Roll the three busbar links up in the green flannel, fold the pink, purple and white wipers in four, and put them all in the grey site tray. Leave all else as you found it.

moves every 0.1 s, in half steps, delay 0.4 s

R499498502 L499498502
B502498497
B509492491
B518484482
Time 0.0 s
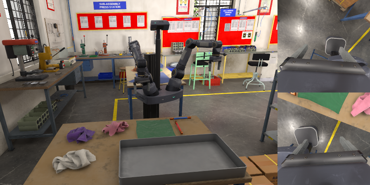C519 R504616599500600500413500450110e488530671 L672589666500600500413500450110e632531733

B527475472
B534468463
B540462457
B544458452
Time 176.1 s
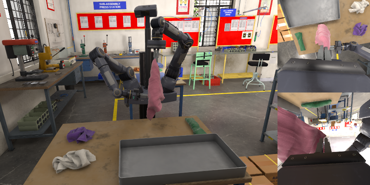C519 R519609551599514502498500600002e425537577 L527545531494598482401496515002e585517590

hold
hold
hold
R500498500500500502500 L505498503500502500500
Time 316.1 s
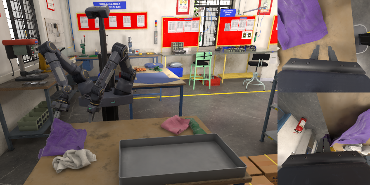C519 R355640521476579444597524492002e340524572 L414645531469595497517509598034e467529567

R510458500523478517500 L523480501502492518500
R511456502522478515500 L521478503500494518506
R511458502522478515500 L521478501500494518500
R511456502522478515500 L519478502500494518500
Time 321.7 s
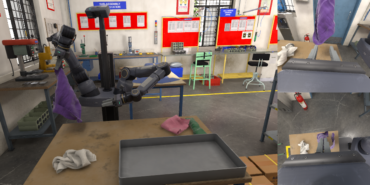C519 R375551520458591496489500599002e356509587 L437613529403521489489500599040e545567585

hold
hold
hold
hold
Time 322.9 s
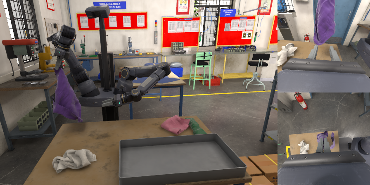C519 R375551520458591496489500599002e356509587 L437613529403521489489500599040e545567585

hold
hold
hold
hold
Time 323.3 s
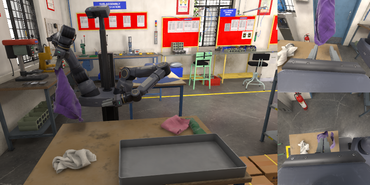C519 R375551520458591496489500599002e356509587 L437613529403521489489500599040e545567585

hold
hold
hold
hold
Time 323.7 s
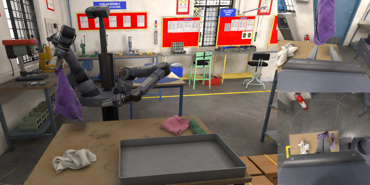C519 R375551520458591496489500599002e356509587 L437613529403521489489500599040e545567585

hold
hold
hold
hold
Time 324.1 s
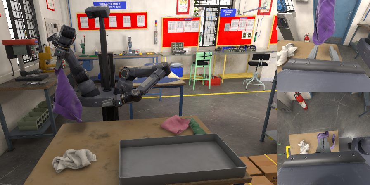C519 R375551520458591496489500599002e356509587 L437613529403521489489500599040e545567585

hold
hold
hold
hold
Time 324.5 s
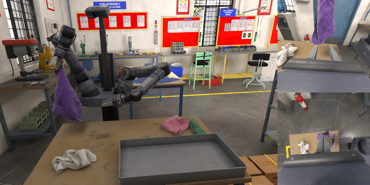C519 R375551520458591496489500599002e356509587 L437613529403521489489500599040e545567585

hold
hold
hold
hold
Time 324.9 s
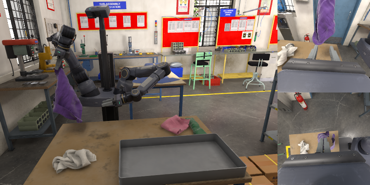C519 R375551520458591496489500599002e356509587 L437613529403521489489500599040e545567585

hold
hold
hold
hold
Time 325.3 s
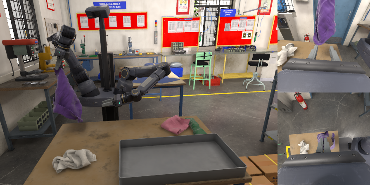C519 R375551520458591496489500599002e356509587 L437613529403521489489500599040e545567585

hold
hold
hold
hold
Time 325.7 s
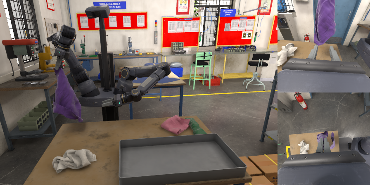C519 R375551520458591496489500599002e356509587 L437613529403521489489500599040e545567585

R499498502498502500500
R500498502498506500500
R500498502498508499500
R500500502496510499500
R499500504493514498500
R499498504493516498500
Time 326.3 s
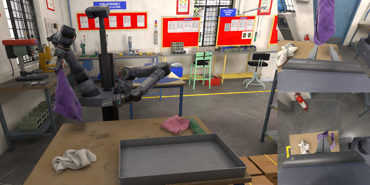C519 R375551519458591495491501600002e356509587 L437613529403521489489500599040e545567585

R501498504493518498500
R501500504493520498500
R501500504493522496500
R501498504491524496500
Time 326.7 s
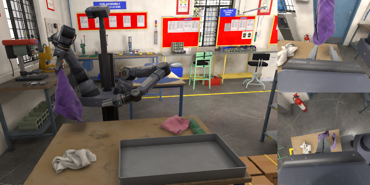C519 R375551520459591496498503600002e356509586 L437613529403521489489500599040e545567585

R501498504489526497500
R501500504488530495500
R501500504488530495500
R501500504488532495500
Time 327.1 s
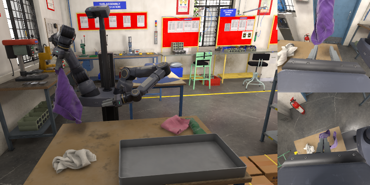C519 R375551520461592497514509599002e356509587 L437613529403521489489500599040e545567585

R503500503488532495500
R501500504486534495500
R501498504486534495500
R501498506486536495500
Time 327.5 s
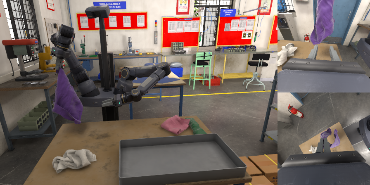C519 R376551520463593498534516593002e356508587 L437613529403521489489500599040e545567585

R503500505486536495500
R501500504486538495500
R501500504486538493500
R501500504486538493500
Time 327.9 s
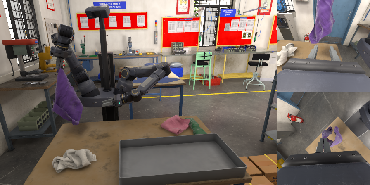C519 R376551520465594498553521582002e356508588 L437613529403521489489500599040e545567585

R503500505486536493500
R503498505486536495500
R503498505486536495500
R501500504486536495500
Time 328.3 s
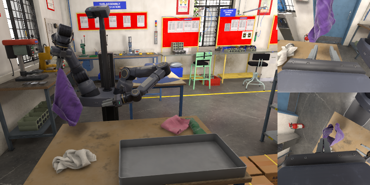C519 R377551521469595498573526563002e356508589 L437613529403521489489500599040e545567585

R501500504486536495500
R501500504486536495500
R501500504486536495500
R501500504486534495500
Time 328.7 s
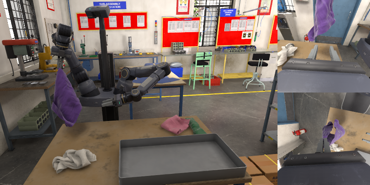C519 R378551521472596497588527539002e356507591 L437613529403521489489500599040e545567585

R503498503486534495500
R503498505488532495500
R501500506488530495500
R501500504488530495500
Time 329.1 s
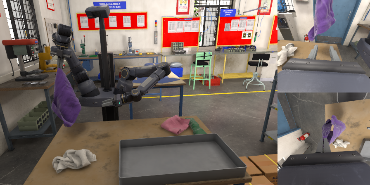C519 R378552522474596494596526509002e355506593 L437613529403521489489500599040e545567585

R501498504488528495500
R501498504491526496500
R501500504491524496500
R501500504491522498500
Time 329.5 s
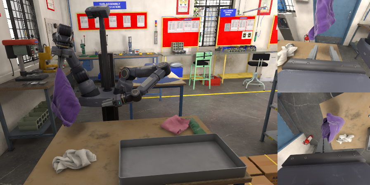C519 R379552522476597492597523488002e355506595 L437613529403521489489500599040e545567585

R501498504493520498500
R500498502493516498500
R500500502495514497500
R499500504495514497500
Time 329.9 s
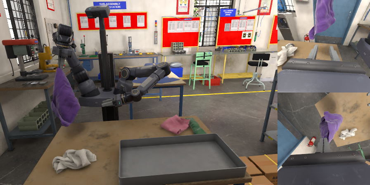C519 R379552522477597490593519469002e354506596 L437613529403521489489500599040e545567585

R499498504496510499500
R499498502496508499500
hold
hold
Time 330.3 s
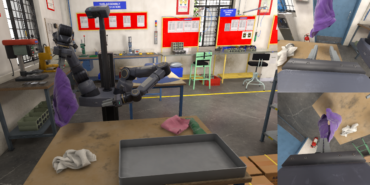C519 R379552522477597488588515455002e354505597 L437613529403521489489500599040e545567585

hold
hold
hold
hold
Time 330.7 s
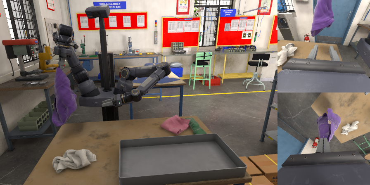C519 R379552522477596487586514451002e354505598 L437613529403521489489500599040e545567585

hold
hold
hold
hold
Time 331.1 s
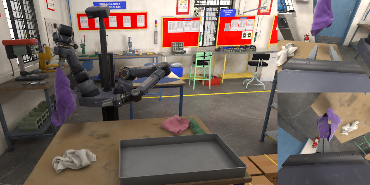C519 R379552522477596487586514451002e354505598 L437613529403521489489500599040e545567585

hold
hold
hold
hold
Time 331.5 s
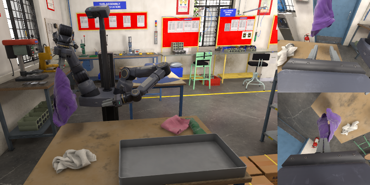C519 R379552522477596487586514451002e354505598 L437613529403521489489500599040e545567585

hold
R500500502500504500500
R499500502500506498500 L497498503
R498498500498510499500 L494498501500498500500
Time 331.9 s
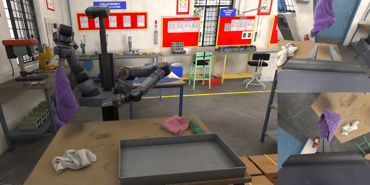C519 R379552522477596487586514451002e354505598 L437613529403521489489500599040e545567585

R498498499495514497500 L492498502
R498498499495518497500 L492496502500496502500
R497498497495522495500 L490496502500494502500
R497498497494526493500 L488496501500494502500
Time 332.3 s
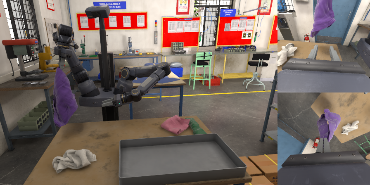C519 R379552522477597488585514449002e354505598 L437613529403521489489500599040e545567585

R497498497494528493500 L486496501498494500500
R495500495492532494500 L484496502498492500500
R495500495492534494500 L484494502499492502500
R497498495492536494500 L484494502500492502500
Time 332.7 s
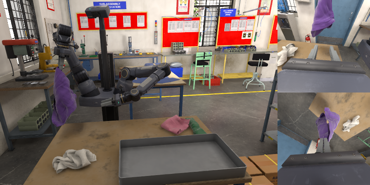C519 R379552521478597487577509437002e354505597 L435613529403520485485500599040e545568585

R497498495492538494500 L484494502500492502500
R496498493492538492500 L482494502499492502500
R496498493490538492500 L484494502499492502500
R496498493490538492500 L484496502499492502500
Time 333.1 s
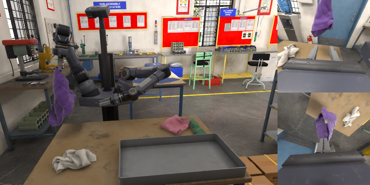C519 R378552520480597487562502421002e355505597 L432612529404519481480501598040e546571585

R497500495492536492500 L484496502500492502500
R495500495492536494500 L484494502500492502500
R495498495492536494500 L482494502499492502500
R497498495492534494500 L484494502499492502500
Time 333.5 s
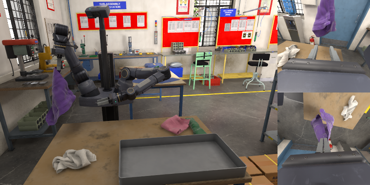C519 R378552518482597487538495408002e355505596 L429611529405517475475500597040e546574585

R497498495492530494500 L486496501499494502500
R497498497494526493500 L488496501500494502500
R497498497495524495500 L488496501500494502500
R498500499495520497500 L490496502
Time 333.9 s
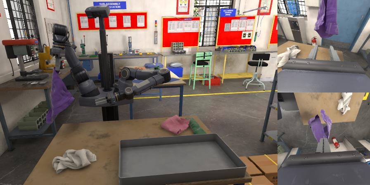C519 R377552516483598486513488402002e355505596 L426610529406515469469500595040e546579584

R498500499495516497500 L493498504498496500500
R498498500497512497500 L495498503
R498498500498508499500 L496498501
hold
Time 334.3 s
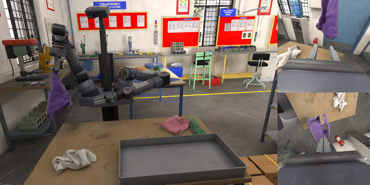C519 R377552515484598485494484401002e355505596 L423610529407514465465500594040e546584583

R500498502500502500500
hold
hold
hold
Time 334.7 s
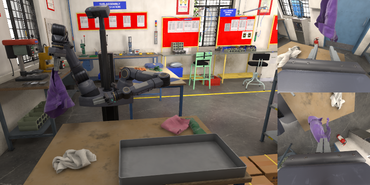C519 R376552515484597484486482403002e356505596 L422609529408514464464500593040e546587583

R499500502 L499498502
hold
hold
hold
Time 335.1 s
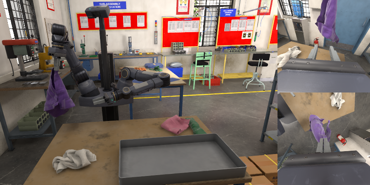C519 R376552515484598484486482403002e356505596 L422609529408514464464500593040e546587583

hold
hold
hold
hold
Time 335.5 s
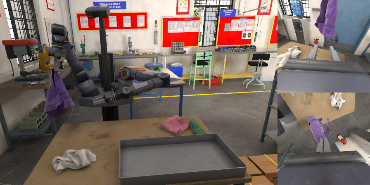C519 R376552515484598484486482403002e356505596 L422609529408514464464500593040e546587583

hold
hold
hold
hold
